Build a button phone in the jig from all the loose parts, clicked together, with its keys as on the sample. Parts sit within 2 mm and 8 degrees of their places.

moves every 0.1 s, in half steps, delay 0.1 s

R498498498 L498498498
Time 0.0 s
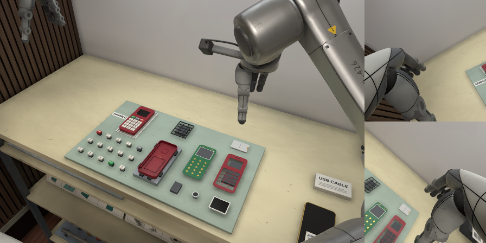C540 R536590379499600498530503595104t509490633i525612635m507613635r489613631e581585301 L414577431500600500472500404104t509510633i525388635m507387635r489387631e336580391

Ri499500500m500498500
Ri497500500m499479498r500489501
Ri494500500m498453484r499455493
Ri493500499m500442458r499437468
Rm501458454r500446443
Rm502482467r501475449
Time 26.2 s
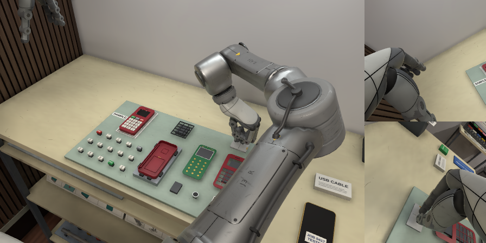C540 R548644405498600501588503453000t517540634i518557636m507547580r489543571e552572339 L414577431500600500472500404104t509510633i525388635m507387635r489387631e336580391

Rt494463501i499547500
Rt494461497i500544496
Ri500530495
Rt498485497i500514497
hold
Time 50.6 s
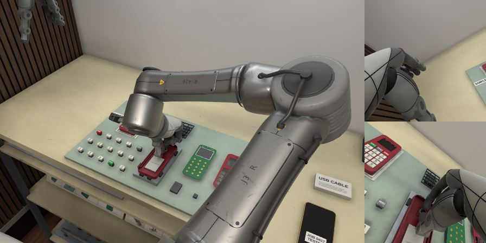C540 R491646395499600498546502589000t518538623i519563624m507547573r489545565e550561336 L414577431500600500472500404104t509510633i525388635m507387635r489387631e336580391

hold
R502502500
R502504500
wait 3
R502500498
R502502500
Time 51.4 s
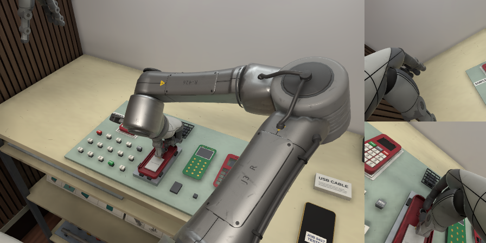C540 R492646396499600498546502589000t518538623i519563624m507547573r489545565e550562336 L414577431500600500472500404104t509510633i525388635m507387635r489387631e336580391

hold
hold
hold
R500500498
R500502498
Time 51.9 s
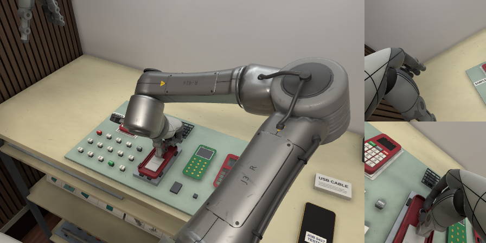C540 R492647396499600498546502589001t518538623i519562624m507547573r489545565e550562336 L414577431500600500472500404104t509510633i525388635m507387635r489387631e336580391

R500504498
R502504498
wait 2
R502502498i500497499
R502500498t501506498
R502498498m500500499r500500499
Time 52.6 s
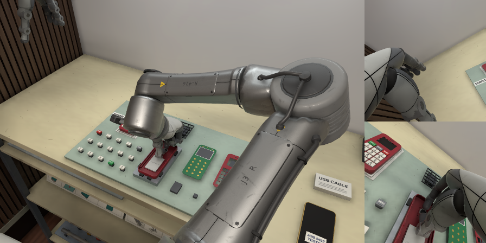C540 R492647396499600498546502589001t517538623i519562624m507547573r489545565e550562336 L414577431500600500472500404104t509510633i525388635m507387635r489387631e336580391

hold
Rt502506498
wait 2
R502496498
hold
R500496498
Rt502506498m500501499r500500499
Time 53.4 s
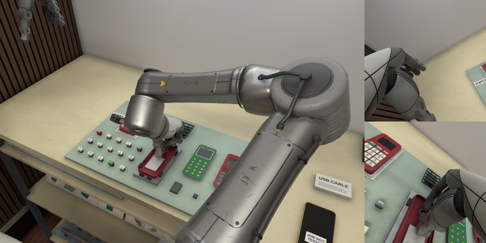C540 R492647396499600498546502589001t517538623i519562624m507547572r489545564e550562336 L414577431500600500472500404104t509510633i525388635m507387635r489387631e336580391

Rt502506498
Rt502505498
Rt502505498m500500501r500500501
R500500498t502505498
R500502498t501504499i500498500
Rt500501500i500499500r500500499
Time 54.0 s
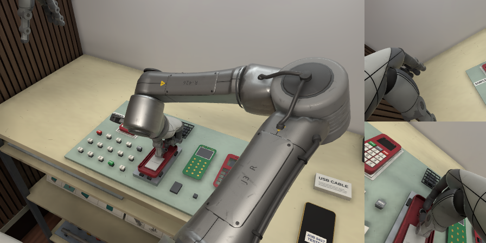C540 R492647396499600498546502589001t518538623i519562624m507548572r489545564e550562336 L414577431500600500472500404104t509510633i525388635m507387635r489387631e336580391

Rt500499500i500501500m500500499
hold
Rt500499500i500502500
Rt500498500
Ri500503501
Ri499503501
R502498498
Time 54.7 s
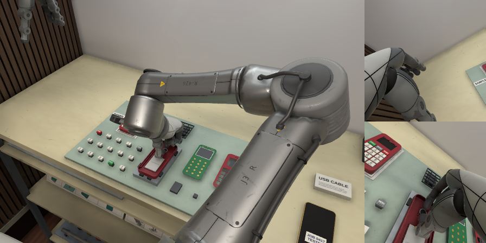C540 R492647396499600498546502589003t517536623i519563624m507548571r489545563e550562336 L414577431500600500472500404104t509510633i525388635m507387635r489387631e336580391

R502488498i499503501
R505478497
R505472497i500501500m500500503r500499502
R502472498t500501499i500499499m500499505r500499505
R500482498m499500506r500499506
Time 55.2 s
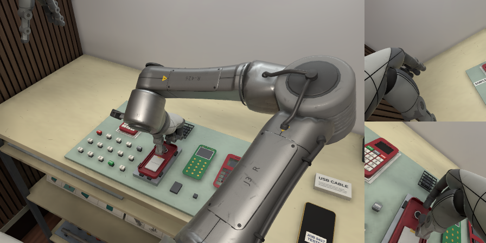C540 R492642396499600498546502589005t517535623i518566624m507548573r489544564e550560334 L414577431500600500472500404104t509510633i525388635m507387635r489387631e336580391

Rm499500502r500500505
Rm500500502r500500503
Rm500500502r500500502
R500498498500502500500
R503498495500508500500m500500502
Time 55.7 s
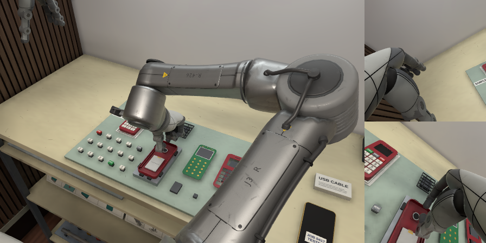C540 R492641396499600498546502589003t517536622i518565624m507547578r489544571e551559334 L414577431500600500472500404104t509510633i525388635m507387635r489387631e336580391

R508498492500514500500m500500502
R510498492500518500500
R510496492500522500500
R512496491500524500500
R512496491500526500500
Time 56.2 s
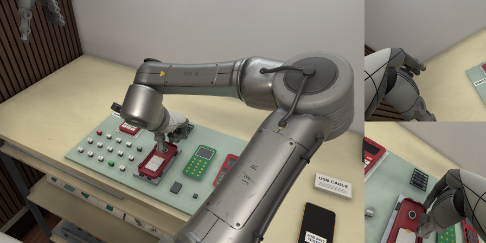C540 R495641395499600498560503580003t517536622i518565624m507547580r489544571e549559334 L414577431500600500472500404104t509510633i525388635m507387635r489387631e336580391

R515498489500528500500e486494509
R515498487500530500500
R515496487500532498500
R515496489500532498500
R517496489500534500500
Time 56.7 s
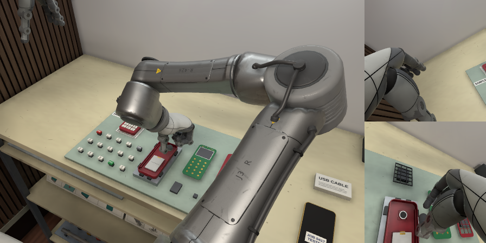C540 R499640392498600499580502560003t517536622i518565624m507547580r489544571e547557336 L414577431500600500472500404104t509510633i525388635m507387635r489387631e336580391

R517496488500534500500
R518498486498534500500
R518498486498536500500
R517498488500536500500
R517496489500534500500
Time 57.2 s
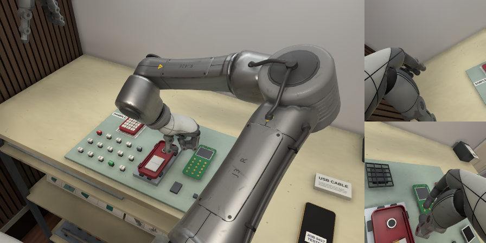C540 R504640389497600499595503530003t517536622i518565624m507547580r489544571e545558338 L414577431500600500472500404104t509510633i525388635m507387635r489387631e336580391

R517496488500534500500
R517496488500534500500
R517496488498534500500
R516498485498534500500e495502505
R515498487500532500500e489490502
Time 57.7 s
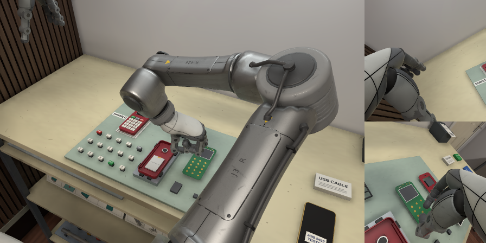C540 R508639386497600500600503498003t517536622i518565624m507547580r489544571e545559339 L414577431500600500472500404104t509510633i525388635m507387635r489387631e336580391

R515496489500530498500e487484501
R514494491500528500500
R514496491500526500500
R514498491500524500500
R514500491500522500500
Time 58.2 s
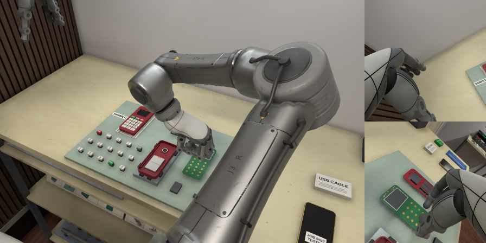C540 R512638383498600501596502471003t517536622i518565624m507547580r489544571e544557338 L414577431500600500472500404104t509510633i525388635m507387635r489387631e336580391

R512500492498520500500e498500502
R508498494498518500500
R503498495500510500500e494496501
hold
hold
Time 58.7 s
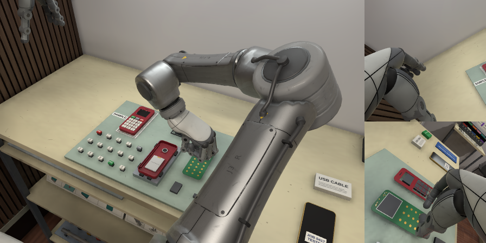C540 R514638382498600501590502457003t517536622i518565624m507547580r489544571e544557338 L414577431500600500472500404104t509510633i525388635m507387635r489387631e336580391

hold
Rt500499501i500502502m500500501
R500498498t498492507i499512508m499501510
Rt495475513i500527513m498515537
Rt493464510i504537509m497538550
Rt494463504i504531503m499560542
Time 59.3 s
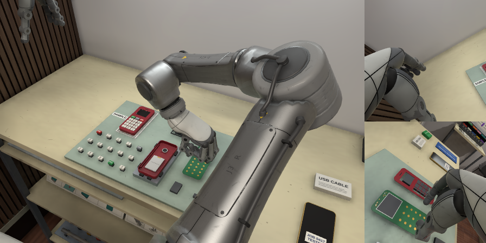C540 R514638382498600501590502457031t514521633i518586636m505552605r489544571e544557338 L414577431500600500472500404104t509510633i525388635m507387635r489387631e336580391

Ri506519499m501545519
Ri505509498m503528502
Rt499496499m502512499
hold
R500500498t501506501i500499500m500493501
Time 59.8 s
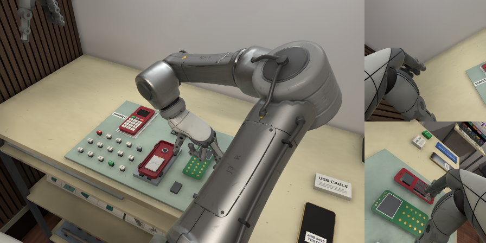C540 R514638382498600501590502457103t509490633i525610636m507611635r489544571e544557338 L414577431500600500472500404104t509510633i525388635m507387635r489387631e336580391

R501504496t502510501i500496500m500487501
R501508496t502512500i500494499m500488500
R501510496t502510500i501496499m500491500
R498512498t502509500
R500512498t501505500i500496499m500495500
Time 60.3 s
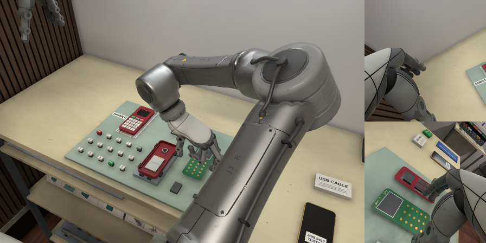C540 R514640382498600501590502457078t511504634i526601636m507597636r489544571e544558338 L414577431500600500472500404104t509510633i525388635m507387635r489387631e336580391

R500512498t501504500i500492499m500495500
R500512498t499500500i500500499m500499500
R500512498t500506500i500501500m500497499r500500499
R500510498t500501500i500498500m500499500r500500501
R500506498t500502500i500494500m500499500
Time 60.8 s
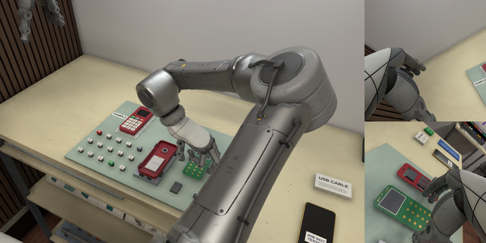C540 R514644382498600501590502457068t512511634i526598635m507591635r489544571e544560340 L414577431500600500472500404104t509510633i525388635m507387635r489387631e336580391

Rr500500501
Rt500503500i500499500m500499500r500500499
Rt500499500i500498500m501500500r500500499
Rt500499500m501500500
R500500498m500501500
R501504496m499500500
R503508497
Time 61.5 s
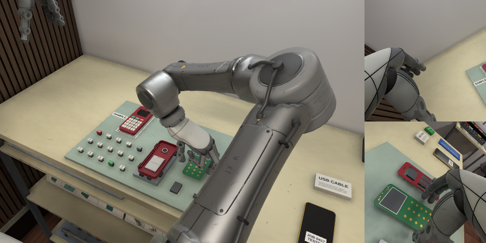C540 R514645382498600501590502457064t512511634i526591635m507591635r489543571e544560340 L414577431500600500472500404104t509510633i525388635m507387635r489387631e336580391

R503508497
R500508498
R500508498
R501506496
hold
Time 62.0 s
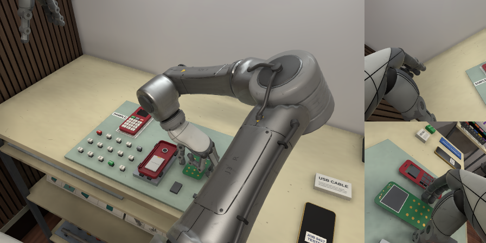C540 R514648382498600501590502457064t512511634i526591635m506591635r489543571e544562341 L414577431500600500472500404104t509510633i525388635m507387635r489387631e336580391

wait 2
R502498498
R502500500t500502500i500498500m500498500
Rt501505500i500495500m500495500
Ri500495500
Rt501504500i500495500m500495500
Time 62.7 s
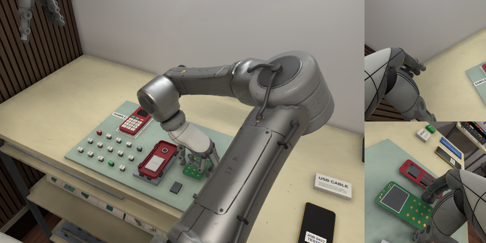C540 R514648382498600501590502457061t512512634i526589635m506590635r489543571e544562341 L414577431500600500472500404104t509510633i525388635m507387635r489387631e336580391

Rt501504500i500495500m500495500
Rt501504500i500495500m500495500
Rt500499500i500501500m500495500
Rt500502500i500499500m500499500
Rt500507499i499497500m500498499r500500498
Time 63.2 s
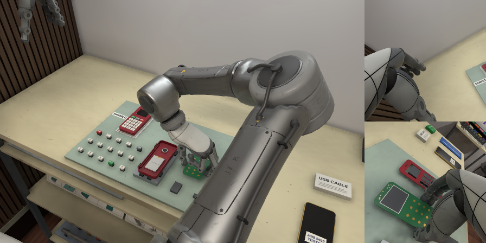C540 R514648382498600501590502457053t513515634i526584635m506585636r489543571e544562341 L414577431500600500472500404104t509510633i525388635m507387635r489387631e336580391

Rt501509499r500500497
Rt501508499i500496500m500496499r500500497
R501498496t500507499r500500497
R501494496t500507499i500495499r500500497
R500488498t500507499r500500497
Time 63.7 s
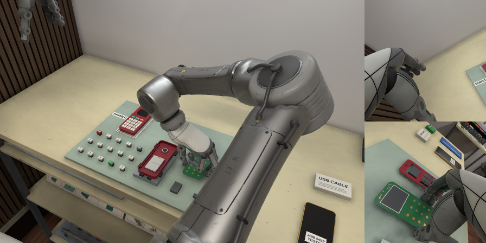C540 R514648382498600501590502457051t513517634i526584636m506584635r489544568e544562341 L414577431500600500472500404104t509510633i525388635m507387635r489387631e336580391

R498484498t500506500r500501497
R499482496t500505500i500497500m500497500r500501497
R499482496t500505500m500497500
R498484498t500506500i500497500m500497500r500501498
R500490498i499496500m500496500
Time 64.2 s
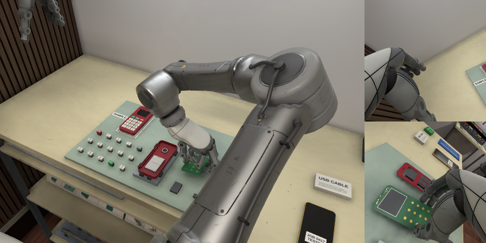C540 R514644382498600501590502457043t514521634i526580635m506581635r489545563e544560340 L414577431500600500472500404104t509510633i525388635m507387635r489387631e336580391

Rt500507499
Rt500508499i499496500
Rt501509499m500496499
hold
hold
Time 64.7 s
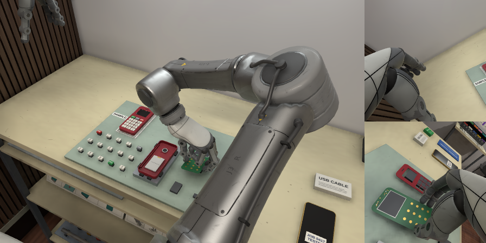C540 R514643382498600501590502457042t514521634i525579636m507580636r489545562e544559339 L414577431500600500472500404104t509510633i525388635m507387635r489387631e336580391

hold
Rt500506499i500496499m500495499
Rt500503499i500496499m500496499
Rt500497501i501500501m500500501r500498510
Rt500500501i501498501m500499501
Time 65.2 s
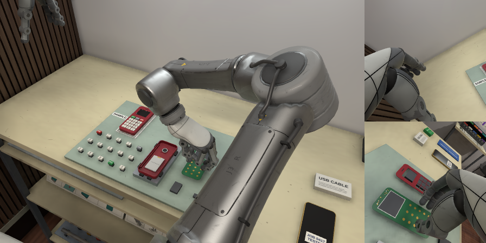C540 R514643382498600501590502457027t515530633i525574635m506574634r489545562e544559339 L414577431500600500472500404104t509510633i525388635m507387635r489387631e336580391

Rt500501501i501497501m500497501
Rt501504500i500494499m500495500
Rt501504500i500494500m500495500
Rt501504500i500494500m500495500
Rm500495500
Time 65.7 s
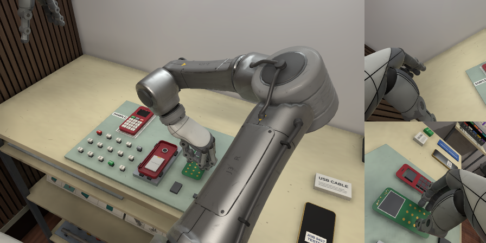C540 R514643382498600501590502457021t516532634i526569635m506570635r489543572e544559339 L414577431500600500472500404104t509510633i525388635m507387635r489387631e336580391

Rt501503500i500494500m500495500
Rt501503500i500494500m500495500
Rt501504500i500494500m500495500
Rt501504500i500494499m500495500
Ri500495500m500495500
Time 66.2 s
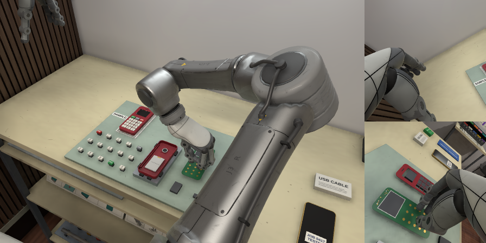C540 R514643382498600501590502457008t516537634i526560636m506562635r489543572e544559339 L414577431500600500472500404104t509510633i525388635m507387635r489387631e336580391

Rt501504500m500495500
Rm500496500
Rt501504501
R500498500t501504501
R506494510t500503500
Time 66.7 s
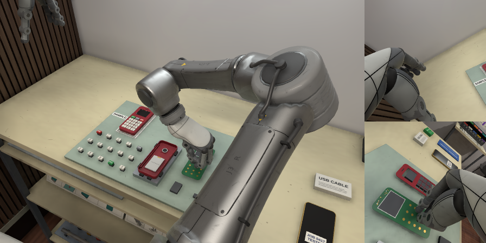C540 R514643382498600501590502457000t517542634i526555636m506555635r489543572e544559339 L414577431500600500472500404104t509510633i525388635m507387635r489387631e336580391

R512492519500502500500t500504498i499497499m500498499r500500499
R513490523t500504498i499497499r500500498
R510492521t500506498i499496499m500497499r500500497
R506494512t501507498i499496499m500497499r500500497
R502498502t501507498i499496498r500500497
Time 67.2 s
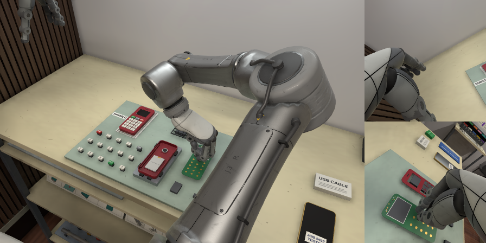C540 R516641387498600500590502456000t518545634i526555636m507554635r489543570e543560340 L414577431500600500472500404104t509510633i525388635m507387635r489387631e336580391

Rt500505498i499497498m500498499r500500497
Rt500505498r500501497
Rt500505498
Rt499499501i500505502m499496496
Rt496481503i500522504m498488483r500500501
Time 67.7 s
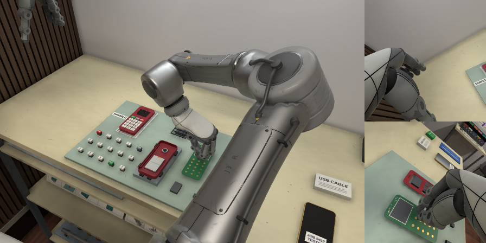C540 R516641388498600500590502456000t518545634i526555635m507554635r489544565e543560340 L414577431500600500472500404104t509510633i525388635m507387635r489387631e336580391

Rt494467503i497540503m498487464r500499503
Rt493458500i493544499m500495454r500499505
Rt495466497i492535495m501505465r500499505
Rt497477496i493519495m502505485
Rt498487497m501502497
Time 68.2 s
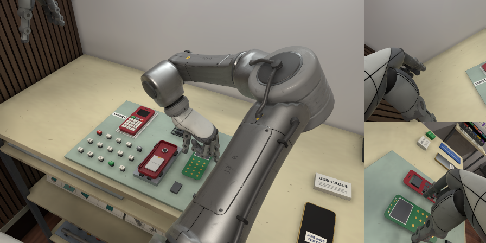C540 R516641388498600501590502456054t511503636i520604637m506544586r489543570e543560340 L414577431500600500472500404104t509510633i525388635m507387635r489387631e336580391

Ri498506498m501501498
Rt500502500i499501500
R500500498t501507501i499497500
R500502498t502510500i500492500
R502504498t502510500i500490500
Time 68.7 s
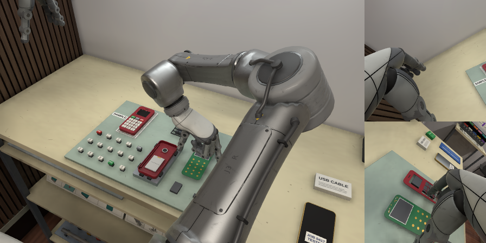C540 R516641388498600501590502456066t509495634i516608635m507547581r489543571e543560340 L414577431500600500472500404104t509510633i525388635m507387635r489387631e336580391

R503504497t502510500i500490500
R501504496t502509497i500490497
R500506498t502510493i500490493
R500508498t502508493i500495495
R500508498t501504495i500496495
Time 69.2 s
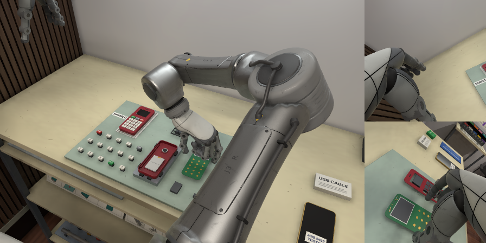C540 R517643388498600501590502456041t512511631i516590632m507547581r489543571e543561341 L414577431500600500472500404104t509510633i525388635m507387635r489387631e336580391

R500508498t500503498i500499499
R498506498t500503500i500495499m500500498r500501499
R499504496t500501498i500498497m500501500r500500501
R501502496t499500501i500498499m500501500r500501500
R501504496t500503500i501496499m500500497r500500498
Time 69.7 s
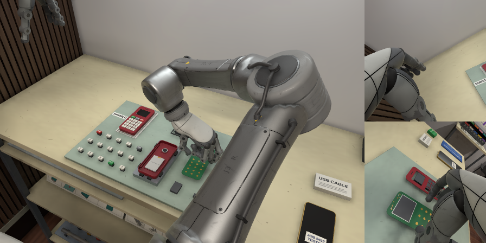C540 R516645388498600501590502456032t514517626i516584628m507547579r489544571e543562342 L414577431500600500472500404104t509510633i525388635m507387635r489387631e336580391

R500508498t500500499i500500499m499500500r500500501
R498512498t500501500i500498499r500499500e494504507
R498512498t500498498i499503499m500500502r500500501
R500506498t500499499
hold
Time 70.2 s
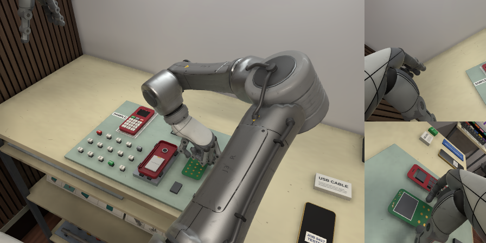C540 R516648388498600501590502456032t514517626i517583626m506547580r489543571e542563342 L414577431500600500472500404104t509510633i525388635m507387635r489387631e336580391

hold
hold
R500502498
R502504498
R502506498
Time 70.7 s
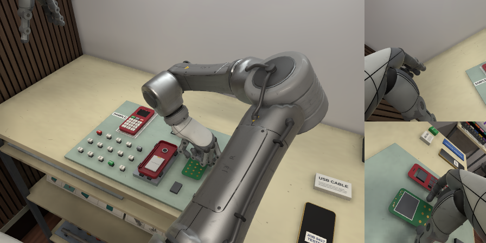C540 R516648388498600501590502456033t514516624i516585626m507547580r489544571e543563343 L414577431500600500472500404104t509510633i525388635m507387635r489387631e336580391

R502504498
R500502498
hold
hold
hold
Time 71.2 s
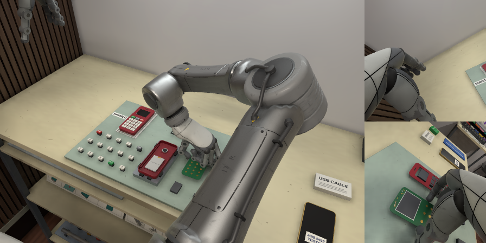C540 R516649388498600501590502456033t514516624i516585626m507547580r489544571e543564343 L414577431500600500472500404104t509510633i525388635m507387635r489387631e336580391

Rt500502498i500498498
Rt501505498i501495498
Ri501495498
Rt499498501i500499500
Rt499501502i500498500
Rt500504500i501495499m500500497r500500497
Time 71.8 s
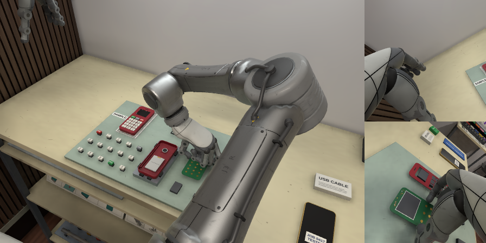C540 R516649388498600501590502456030t514518623i517582624m507547580r489544571e543564343 L414577431500600500472500404104t509510633i525388635m507387635r489387631e336580391

hold
Rt500505498m500500496r500500497
R499498496t500505499i500495499m500500497r500500497
Rm500500497r500500497
R500496498m500500497r500500497
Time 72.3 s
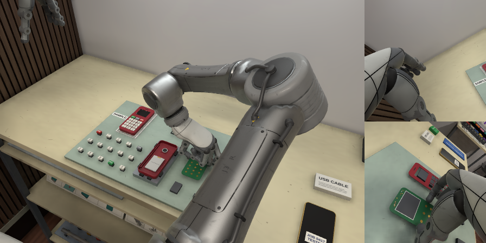C540 R516649388498600501590502456029t514519623i517581624m507547575r489544567e543564343 L414577431500600500472500404104t509510633i525388635m507387635r489387631e336580391

R500494498m500500497r500501497
R500494498
R500494498t500505499i501495499m500500497r500501498
hold
R502496498
